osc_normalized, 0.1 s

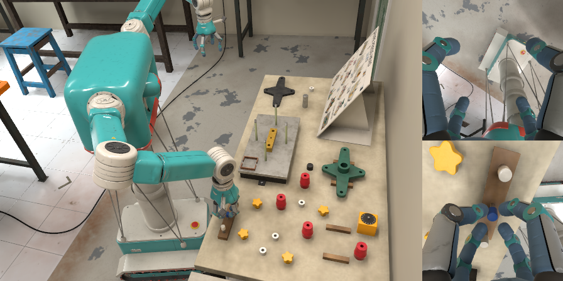R 387 -454 53, -1 0 -100, -66 75 0, 21, tips 0 -16 123, 18 0 123, 0 18 123, -18 0 123. L 340 318 213, -1 0 -100, 95 -33 -1, 95, tips 0 54 123, 54 0 123, 0 -54 123, -54 0 123. Base. Camera 459 -1176 983, -9 75 -66, 99 1 -13

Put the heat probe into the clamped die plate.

[0.001, 0.000, -0.021, 0.000, 0.000, 0.000, 0.79, 0.000, 0.009, 0.000, -0.006, 0.000, 0.000, 0.000, -0.006, 0.000, 0.006, 0.000, 0.000, 0.000, 0.000, 0.000, 0.000, 0.000, 0.000, -0.51, 0.000, 0.000, 0.000, 0.000, 0.000, 0.000, 0.000, 0.000, 0.000, 0.000, 0.000, 0.000, 0.000, 0.000, 0.000]
